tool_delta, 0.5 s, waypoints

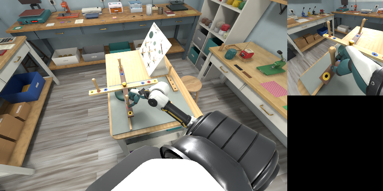R -87 562 379, -52 80 -31, -55 -3 83, 3, tips 15 35 124, 16 60 125, 7 45 63, -10 43 56, -22 42 51. Base. Head -37 52. Camera 668, 0 78 62, 100 0 0

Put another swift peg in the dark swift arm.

R500500500500500500511t500490500i500509500m500500502r500499502l500499501 B500500500
